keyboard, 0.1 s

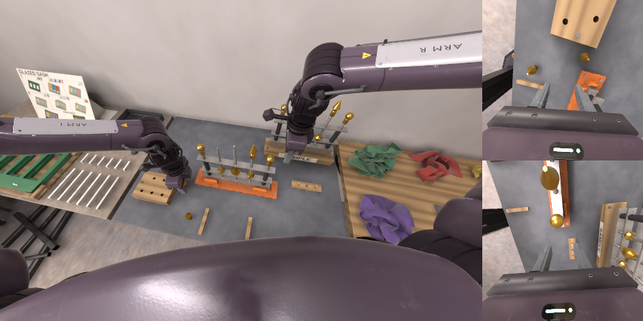R 157 437 317, 0 100 0, 20 0 98, 43. L -221 585 273, 0 100 0, 1 0 100, 50. Base. Camera 1579, 0 83 55, 100 0 0

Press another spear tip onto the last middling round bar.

L> a13 f11 w14 e2
